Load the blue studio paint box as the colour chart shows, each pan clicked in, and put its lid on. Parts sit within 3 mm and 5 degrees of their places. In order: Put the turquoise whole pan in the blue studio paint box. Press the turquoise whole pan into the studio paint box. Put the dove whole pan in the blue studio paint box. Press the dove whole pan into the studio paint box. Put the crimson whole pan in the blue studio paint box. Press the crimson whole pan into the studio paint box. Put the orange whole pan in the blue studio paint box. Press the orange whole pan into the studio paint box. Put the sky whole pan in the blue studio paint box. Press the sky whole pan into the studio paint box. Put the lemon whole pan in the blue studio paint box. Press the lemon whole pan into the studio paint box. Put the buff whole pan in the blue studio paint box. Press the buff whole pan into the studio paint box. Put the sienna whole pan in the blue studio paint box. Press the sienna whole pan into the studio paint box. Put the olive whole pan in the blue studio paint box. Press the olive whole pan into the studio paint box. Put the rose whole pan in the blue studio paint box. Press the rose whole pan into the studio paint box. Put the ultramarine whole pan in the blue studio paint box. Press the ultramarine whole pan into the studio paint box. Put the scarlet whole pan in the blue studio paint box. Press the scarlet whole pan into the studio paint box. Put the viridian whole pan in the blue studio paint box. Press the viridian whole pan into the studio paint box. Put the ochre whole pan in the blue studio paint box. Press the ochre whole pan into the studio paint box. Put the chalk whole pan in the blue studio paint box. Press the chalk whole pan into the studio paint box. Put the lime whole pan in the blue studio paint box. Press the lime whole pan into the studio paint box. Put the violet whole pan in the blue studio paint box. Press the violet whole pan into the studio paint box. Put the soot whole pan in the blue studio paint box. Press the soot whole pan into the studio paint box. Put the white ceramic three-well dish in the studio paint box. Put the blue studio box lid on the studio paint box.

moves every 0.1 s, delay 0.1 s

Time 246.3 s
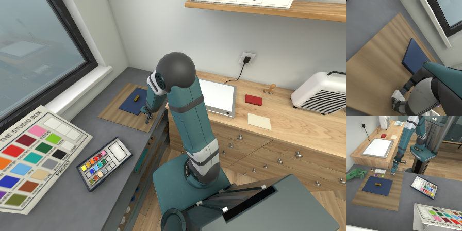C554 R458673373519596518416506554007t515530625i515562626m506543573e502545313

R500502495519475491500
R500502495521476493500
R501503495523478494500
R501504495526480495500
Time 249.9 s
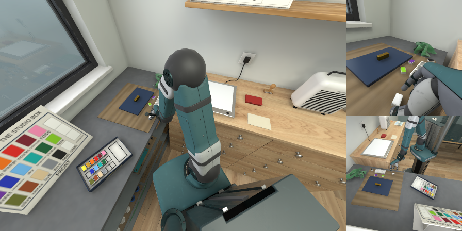C554 R461666370443582506510500599025t515519625i515575626m507543574e507543312

R501500500500500500500
R500501501
R497507505500499499500
R494513509500498498500
R494516508
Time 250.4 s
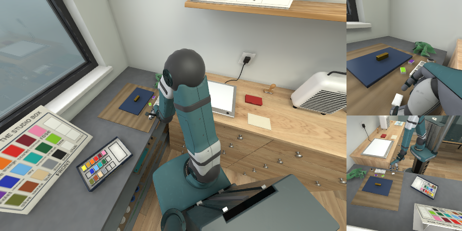C554 R460668372444582506510500600025t515519625i515575626m507543574e505545315

R497515504
R500509501
hold
hold
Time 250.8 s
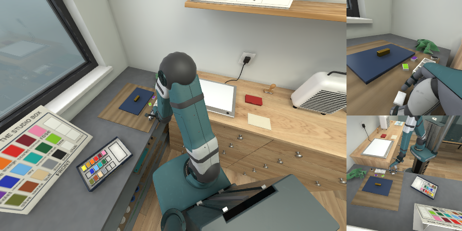C554 R459673373444583505509500600025t515519625i515575626m507543574e503548318

Rt500507500i500493500
hold
Rt500507500i500492500
Rt500502499i500496499
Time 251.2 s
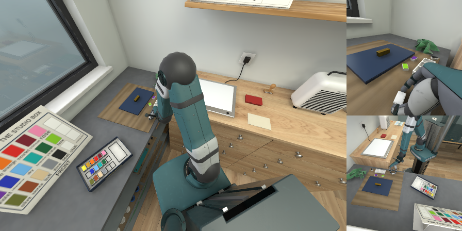C554 R459673373444583505509500600016t515525625i515569626m507543574e503548318

R500500500500499499500t500502499i500496499m500500499
R499501501500495494500
R498501501499492490500t500502500
R498501501499494492500m500500499
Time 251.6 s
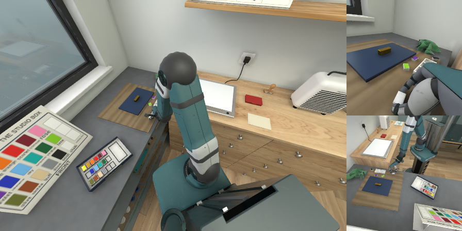C554 R459673373449586503505500600015t515525624i515567626m507543573e503547318

R499502500500497496500
R500502500
hold
hold
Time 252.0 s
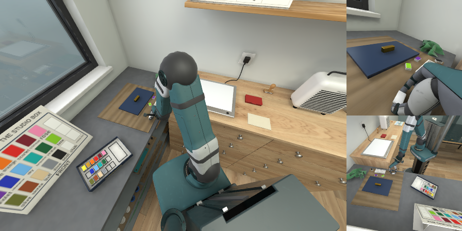C554 R459674373453588500500500600015t516525625i515567626m507543573e503547317

Rt499506499i501495499m500500499
R500500500t499508498i501493498m500500497
R500495500
R500488500m500500497
R500483500m500500497
R500483500t501507499m500500497
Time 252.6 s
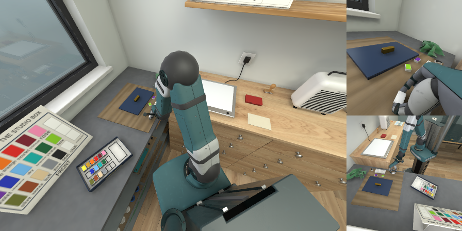C554 R459672373453588500500500600014t515526624i515567625m507544570e505545315

R500490500m500500497
R500496500
Rm500501498
hold
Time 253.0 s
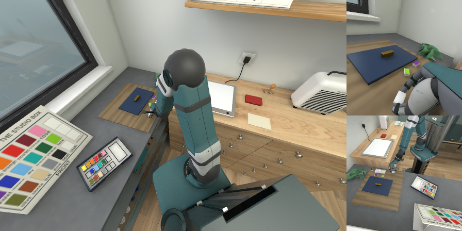C554 R459667373453588500500500600014t515526624i515567625m507544566e507543312

R499499499500500500500
R496494492500498500500
R490490482500496500500
R482491466500492500500
R475495454500488500500
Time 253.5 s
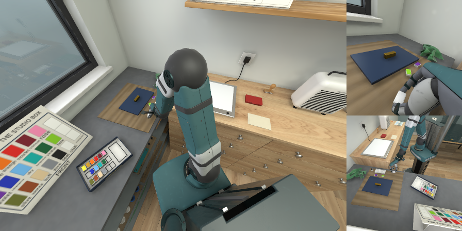C554 R457664369453588499497500600015t515526624i515567625m507545565e507540307

R470499447500485500500
R467500443500484500500
R466500441499484500500
R466499440499483500500
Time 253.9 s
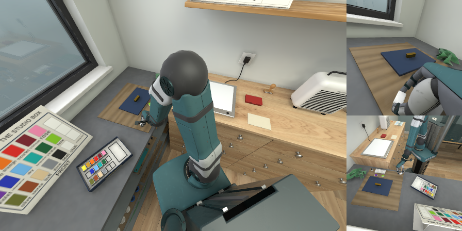C554 R445664347455589490476499597015t515526624i515567625m507545565e504539299

R466500440499482500500
R465500440500482501500
R465500439499482501500
R466500438499482500500
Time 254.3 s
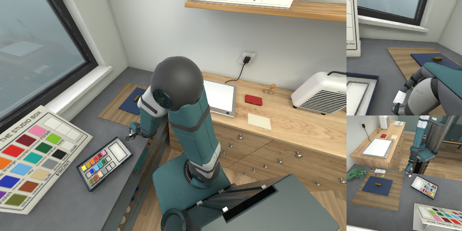C554 R433664324459589479454499589015t515526624i515567625m507545565e500538292

R466500439499482500500
R467501441499483501500
R472503448499486501500
R477505457499489501500
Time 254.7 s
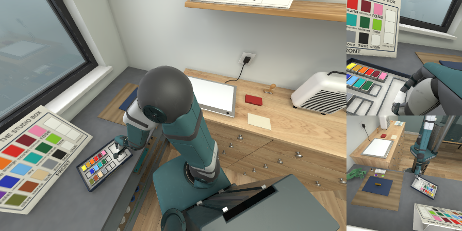C554 R422664304464589471436500577015t515526624i515567625m507545565e496539287

R484511470499492500500
R490515481500495500500
R495512490
hold
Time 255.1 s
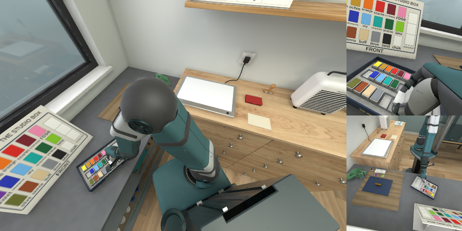C554 R415669291468589466427500569015t515526624i515567625m507545565e488543284

hold
hold
R500505500
R500509500
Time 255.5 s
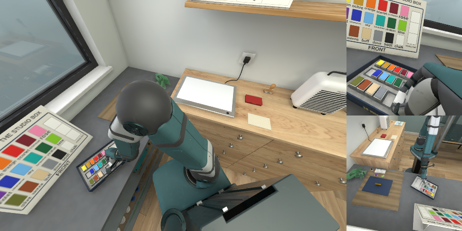C554 R414669291468589466427500568015t515526624i515567625m507545565e487543284

R500510500500500500500
R500507500
R500504500
hold
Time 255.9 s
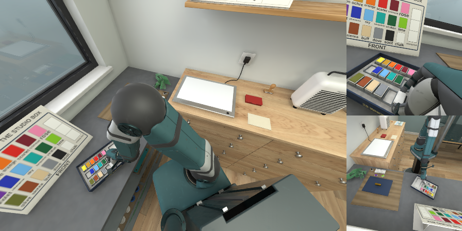C554 R414673291468589466427500568015t515526624i515567625m507545565e484545285

hold
Rt501506499i500496500
Rt500502500i500499500
Rt500499500i500501500
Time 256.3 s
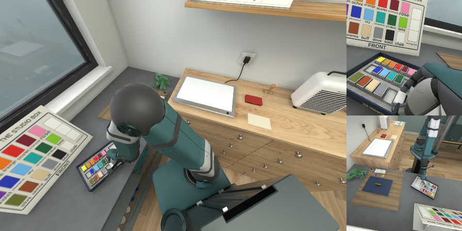C554 R414673291468589466427500568015t515526624i515567625m507545565e484545285

Rt500496500i500503500
Rt500497500
hold
Rt500497500
hold
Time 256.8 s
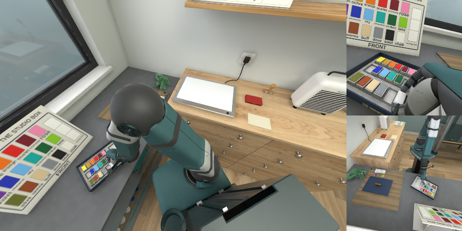C554 R414673291468589466427500568017t515525624i515570626m507545565e484545285

Rt500496500
hold
Rt500495501
R501500500t500494501
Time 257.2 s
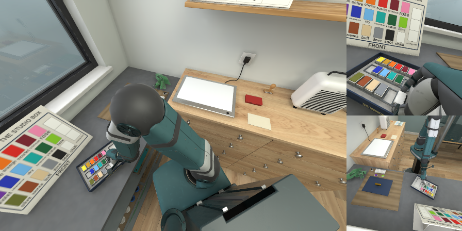C554 R414673291468589466427500568017t515525624i515570626m507545565e484545285

R501498500
R502491499499500498500t501494501
R505484497499500495500t501494501
R509485492498498489500
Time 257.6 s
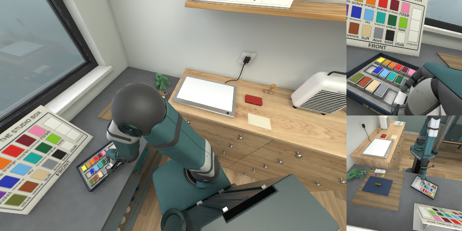C554 R415671290470589465427502568019t515523625i515570626m507545565e488543284

R512492489498497484500t500497500
R508500492499497488500t500501500m500499503
R502505497t500503500m500499505
R499507500500500499500m499500506
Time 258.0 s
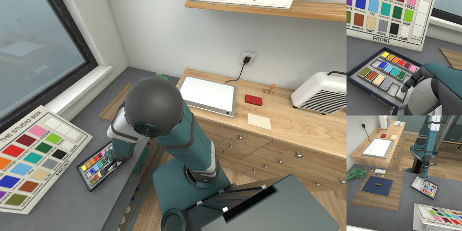C554 R419668287485592463426515566023t515519625i515570626m507544565e492540282

R499507501i500501500m499500506
R500510500t500501499m500499503
R500512500m500500502
Ri499506501
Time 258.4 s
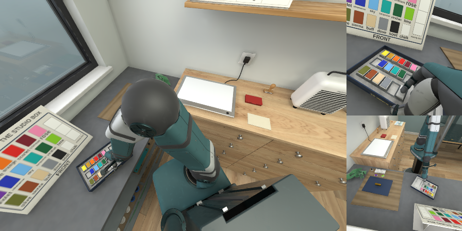C554 R418670288485592463426514566017t515522625i516566624m506543573e489541283

Ri499508502
R502509497499500498500i498510502
Ri498512502
R502507497i497513502
R502496499i497514502
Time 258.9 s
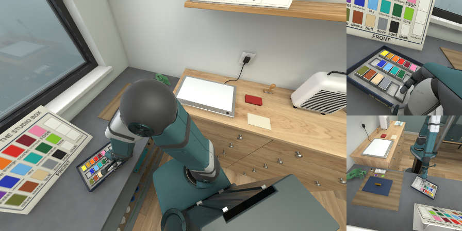C554 R418670288484592463426514566017t516522624i517565624m506544573e490541283

R504485505500501498500t500496500i497519502
R508481522501505499500i497517501m500500501
R515484539502508500500i500501500
R519491553503510499500i502493500
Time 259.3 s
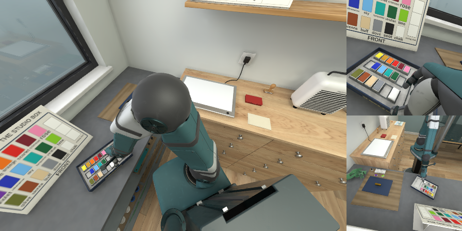C554 R420665294484592465429514569029t515519624i513584626m506544573e495539283

R521496560504511499500i502491500
R523499564504512499500
R524500566504513499500
R524500567504512499500
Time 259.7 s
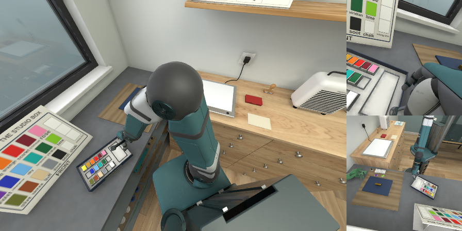C554 R430663320480594472443512581026t515518624i515575626m506544574e501537290

R524500568505512499500
R525500568505511499500
R526500568504511498500
R525499568504510498500
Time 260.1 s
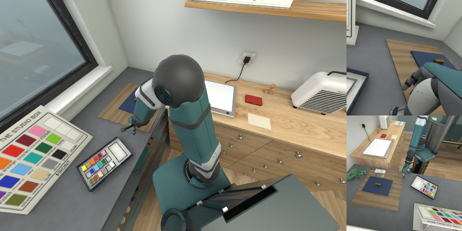C554 R437663342478595480455508589026t515518624i515575626m506544574e503538296

R525500568504510498500
R525500568505509498500
R526500568505508498500
R526500567505507497500
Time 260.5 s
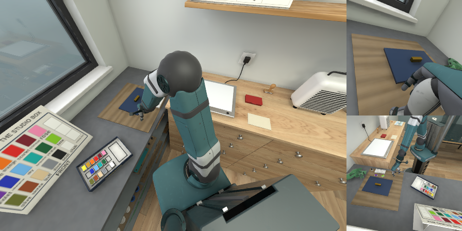C554 R447663372479597488468505595026t515518624i515575626m506544574e504542309

R525500565504506497500
R523501559504506498500
R520502551504505498500
R515506538
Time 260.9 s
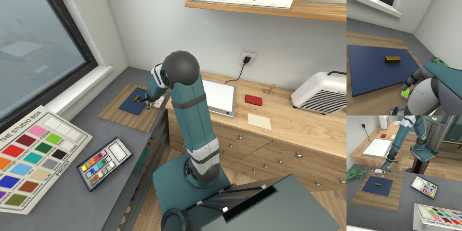C554 R456664395481598494476501597026t515518624i515575626m506544574e505547319

R511510526502502499500
R506508514
hold
hold
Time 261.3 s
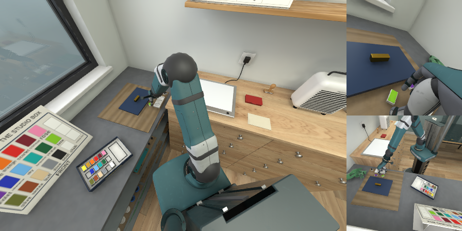C554 R458666402482598496478500597026t515518624i515575626m506544574e505551324

R501500500
R500501501500499499500
R493506502502492495500
R487512503503486492500
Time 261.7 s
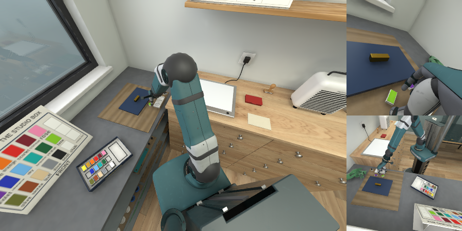C554 R458667402483598496476500597026t515518624i515575626m506544574e505551324

R488517502502489493500
R494515502501495497500t500505500i500494499
R499509500t500509500
Ri500494500
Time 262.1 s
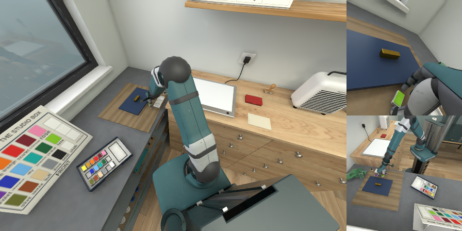C554 R455673403491600497464500593023t516520624i515572625m506544574e501555327

Rt500503500i500496500
R500500500t500503500i500496500
Rt500499500i500499500
R500498500m500500499
R500488499i500501500
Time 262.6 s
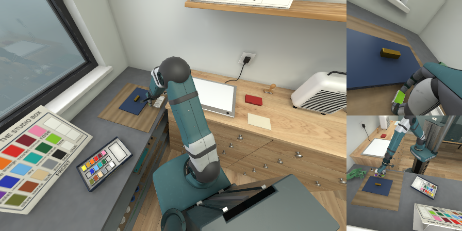C554 R455673403491600497464500593016t515525624i515569625m506544574e501555328

R499477495500499500500t500501500i500499500
R494476480500497500500m500500499
R490484464500494500500
R488495459500494500500t500502500i500497500m500500501
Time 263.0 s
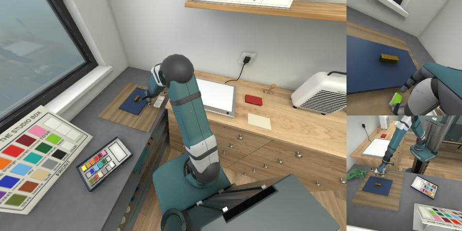C554 R453665398491600497461500592015t516526624i516568625m506544573e503549320

R489503463499494500500t500501500i500499500m500500501
R492511475499496500500t500502500i500498500m500500502
R494515485500497500500t500501500m500500501
R497518493t499500500
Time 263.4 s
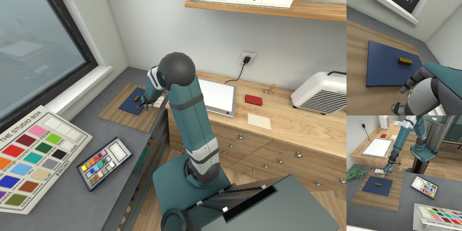C554 R450666386492600496455500589013t516527624i516567626m506543573e502547317

R498513497t499500500
hold
hold
R501499501t500499500i499501500
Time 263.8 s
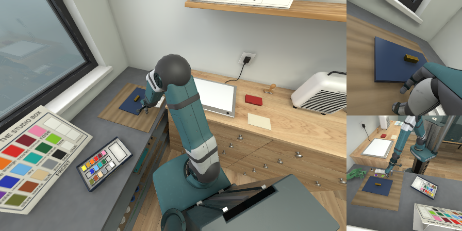C554 R449671384492600496454500589012t515527624i516566626m506543574e500549319

R503493506500501500500t500491500i499509500
R507488514500503500500
R513487527500505500500t500493500i500507500
R519492537500507500500
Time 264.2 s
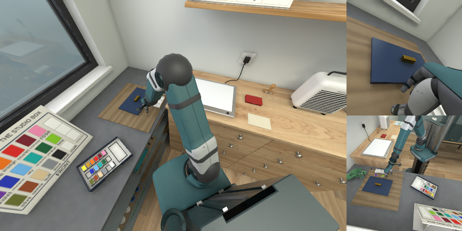C554 R450669387492600496456499590021t515521624i515572626m506544574e501548318

R518495537500507500500
R515497530500506500500
R510498517
hold
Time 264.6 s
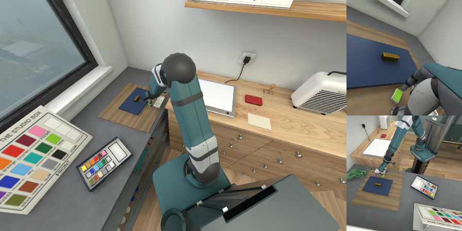C554 R457666401491600497465500594025t515519624i515575626m506544574e504551323

hold
hold
R494507503500499500500
R488514505500498499500
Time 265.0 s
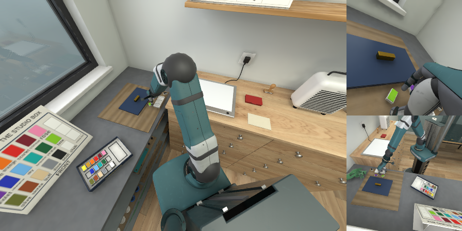C554 R458666402491600497465500594025t515519624i515575626m506544574e504551324

R490518505500498499500
R496516502
R499509500
hold
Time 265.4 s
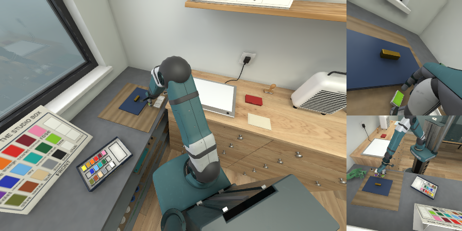C554 R455672403492600497463500593025t515519624i515575626m506544574e501555327

hold
R500500500t500506500i500494500
hold
Ri500494500
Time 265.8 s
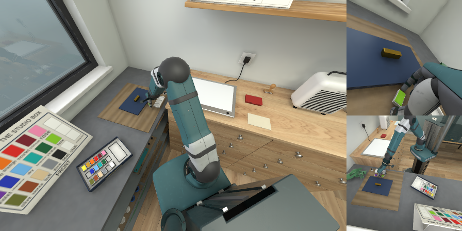C554 R454673403492600497463500593022t515521624i515572626m506544574e501556328

Rt500504500i500495500
Rt501500500i500498500
Rt500503500i500495499m500500499
R500498499t500503499m500500497
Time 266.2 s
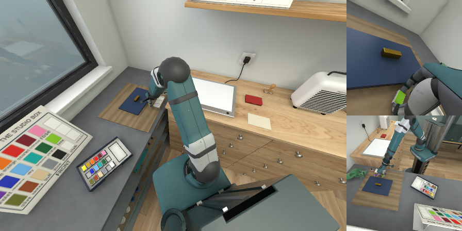C554 R454673403492600497463500593016t515525624i515568626m506544574e501555328

R500487498t500505499i500495499
R499476495500499500500m500500497
R494476480500497500500m500500497
R490484465500495500500
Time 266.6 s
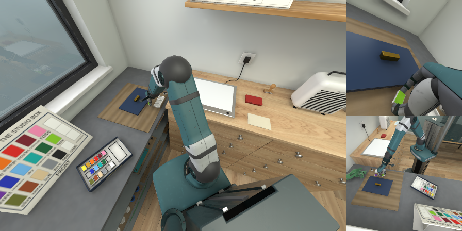C554 R454669402492600497462500593015t515525624i515567625m506544571e502553325

R488495459500494500500m500500498
R489503463500494500500
R492511474500496500500
R495515485499497500500
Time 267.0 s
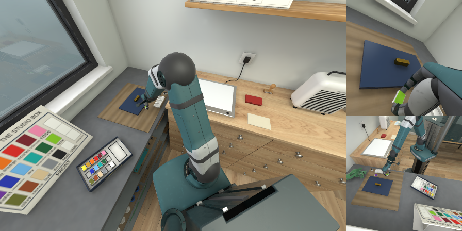C554 R450666387492600497454499589015t515525624i515567626m507544569e502547317

R497519493
R498519498
R499513499
hold
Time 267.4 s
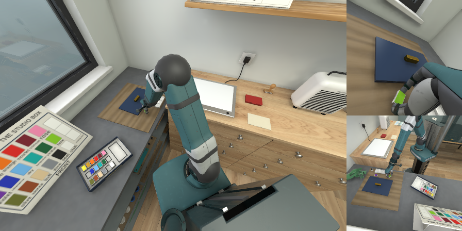C554 R449673384493600496453500588015t515525624i515567626m507544568e499550320

hold
R500500500500500500500
R500500501500502501500
R502500501497510507500t500503499i501497499
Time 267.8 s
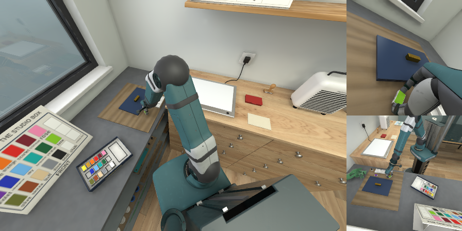C554 R449673384492600496453500588015t515525624i515567626m507544568e499550320

R503501500494520514500t500502500m500500501
R504501500494524518500
R505502500495525520500i500498500m500500502
R505502499497524522500
